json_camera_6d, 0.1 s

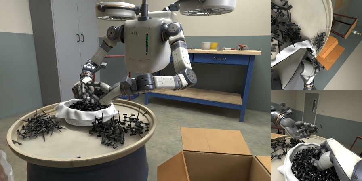R -203 50 773, 34 90 -26, -33 -15 -93, 11, tips 17 30 123, 15 67 125, 6 43 73, -10 40 66, -22 39 59. L -180 -16 676, -85 -43 31, 43 -90 -8, 0, tips 15 -39 124, 17 -55 126, 6 -44 68, -10 -42 60, -21 -40 55. Camera 972, 1 -97 -26
{"right": {"position": [-0.203, 0.050, 0.773], "rotation": [0.881, -0.405, -0.246, -0.328, -0.146, -0.933], "gripper": 0.011, "thumb": [0.017, 0.030, 0.123], "index": [0.015, 0.067, 0.125], "middle": [0.006, 0.043, 0.073], "ring": [-0.010, 0.040, 0.066], "little": [-0.022, 0.039, 0.059]}, "left": {"position": [-0.180, -0.016, 0.676], "rotation": [-0.310, -0.064, -0.949, 0.426, -0.901, -0.079], "gripper": 0.000, "thumb": [0.015, -0.039, 0.124], "index": [0.017, -0.055, 0.126], "middle": [0.006, -0.044, 0.068], "ring": [-0.010, -0.042, 0.060], "little": [-0.021, -0.040, 0.055]}}

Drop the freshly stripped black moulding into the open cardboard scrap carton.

{"right": {"position": [-0.203, 0.051, 0.774], "rotation": [0.881, -0.403, -0.247, -0.328, -0.143, -0.934], "gripper": 0.017, "thumb": [0.013, 0.023, 0.124], "index": [0.015, 0.067, 0.125], "middle": [0.006, 0.043, 0.073], "ring": [-0.010, 0.040, 0.065], "little": [-0.021, 0.039, 0.060]}, "left": {"position": [-0.180, -0.015, 0.676], "rotation": [-0.310, -0.063, -0.949, 0.426, -0.901, -0.079], "gripper": 0.000, "thumb": [0.015, -0.043, 0.123], "index": [0.017, -0.051, 0.124], "middle": [0.006, -0.043, 0.067], "ring": [-0.010, -0.042, 0.059], "little": [-0.021, -0.040, 0.054]}}
